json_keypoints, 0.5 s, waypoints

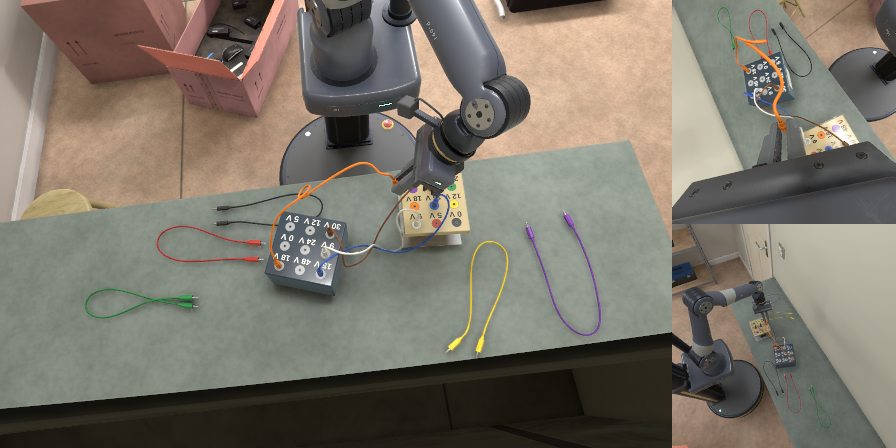R 482 68 283, 1 -50 -86, -96 24 -15, 10. Base. Camera 811 -22 968, -36 -4 -93, 9 99 -8
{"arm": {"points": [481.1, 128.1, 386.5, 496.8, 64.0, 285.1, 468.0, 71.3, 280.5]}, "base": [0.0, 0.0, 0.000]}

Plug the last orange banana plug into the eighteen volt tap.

{"arm": {"points": [453.5, 208.5, 262.5, 461.6, 124.1, 176.9, 441.4, 125.1, 176.4]}}
